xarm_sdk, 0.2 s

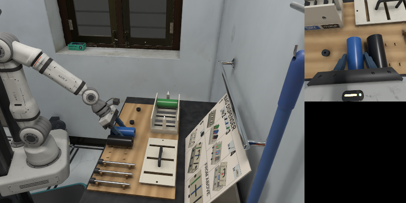R 447 -118 870, 53 -23 -82, -39 -92 0, 53. Base. Camera 337 -988 1551, 24 82 -51, 96 -28 0
arm.set_servo_cartesian([447.0, -118.3, 869.7, 179.7, -35.2, -22.9])
arm.set_gripper_position(410)
base.move(0.0, 0.0, 0.0)

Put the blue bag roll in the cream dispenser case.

arm.set_servo_cartesian([447.0, -118.3, 869.8, 179.7, -35.2, -23.0])
arm.set_gripper_position(285)
base.move(-0.1, 0.0, 0.0)
